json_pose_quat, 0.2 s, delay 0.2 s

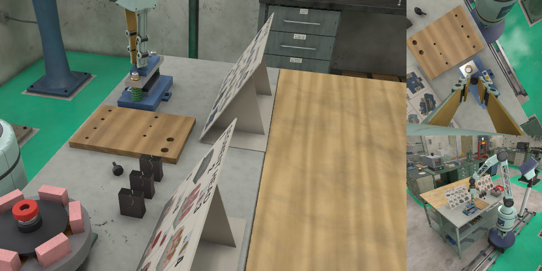R 374 -395 1009, 0 1 -100, 61 79 0, 25. Base. Camera -727 -860 1515, 81 18 -56, 24 -97 2
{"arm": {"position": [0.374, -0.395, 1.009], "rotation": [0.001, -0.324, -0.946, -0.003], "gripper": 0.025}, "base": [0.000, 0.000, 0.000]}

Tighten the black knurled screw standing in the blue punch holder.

{"arm": {"position": [0.374, -0.395, 1.011], "rotation": [0.001, -0.323, -0.946, -0.003], "gripper": 0.035}}
